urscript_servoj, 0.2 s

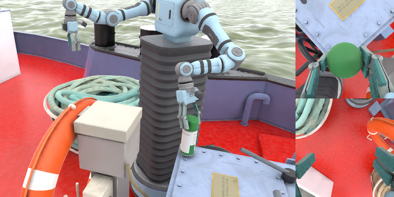R joints 69 0 46 0 -115 0, 552 -212 343, 0 0 -100, 0 100 0, 120. L joints -15 57 109 -146 92 109, 254 497 162, -2 36 -93, 100 6 0, 65. Torso joints 471. Camera 910 1217 715, -47 -78 -43, -87 50 5
servoj([1.2114, -0.0009, 0.7997, -0.0013, -2.0117, -0.0011]) # right
rq_move(0) # right
servoj([-0.2675, 0.9949, 1.9001, -2.5397, 1.6122, 1.9091]) # left
rq_move(118) # left
set_torso([0.471])

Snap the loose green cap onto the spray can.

servoj([1.2084, 0.0009, 0.8063, 0.0001, -2.0150, -0.0022]) # right
servoj([-0.2678, 0.9871, 1.8995, -2.5482, 1.6127, 1.9072]) # left
rq_move(159) # left
